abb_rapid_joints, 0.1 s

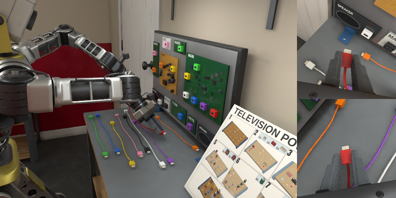R joints 86 5 -110 70 -124 97 -52, 554 -112 46, 38 -59 -71, -84 -54 0, 17. L joints 110 30 -116 104 -125 70 -82, 567 139 169, 69 16 -70, 22 -98 0, 17. Torso joints 390. Base. Camera 39 -873 524, 48 80 -35, 86 -51 1
T_ROB_R: MoveAbsJ [85.5,4.6,-109.9,70.5,-124.0,96.7,-51.9], vmax, fine, tool0;
T_ROB_R: g_MoveTo 16.9;
T_ROB_L: MoveAbsJ [110.0,29.6,-116.3,104.4,-124.5,70.4,-81.8], vmax, fine, tool0;
T_ROB_L: g_MoveTo 16.8;
Set_torso [390.3];
Set_base [0.0,0.0,0.0];

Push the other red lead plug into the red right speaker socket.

T_ROB_R: MoveAbsJ [88.4,8.8,-110.8,78.2,-126.2,92.5,-56.5], vmax, fine, tool0;
T_ROB_R: g_MoveTo 0.0;
T_ROB_L: MoveAbsJ [114.9,24.5,-112.2,103.0,-116.0,78.6,-80.3], vmax, fine, tool0;
T_ROB_L: g_MoveTo 0.0;
